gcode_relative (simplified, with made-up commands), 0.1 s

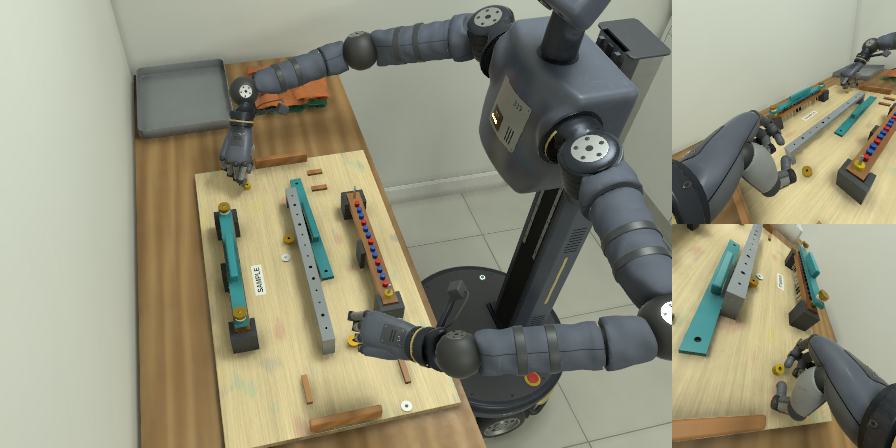R 665 -251 35, 1 2 -100, 39 92 2, 13, tips 18 27 106, 18 67 108, 6 44 74, -10 40 66, -22 39 60. L 498 326 166, 1 -55 -83, -89 38 -26, 8, tips 18 -30 106, 18 -64 108, 7 -44 74, -10 -40 66, -21 -39 59. Base. Camera 721 911 1143, -16 -65 -75, -97 23 1

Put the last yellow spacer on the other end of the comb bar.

T1 G91 G1 X0.0 Y0.0 Z0.0 A0.0 B0.0 C0.0 S12.4
T2 G91 G1 X0.0 Y0.0 Z0.0 A0.0 B0.0 C0.0 S8.8
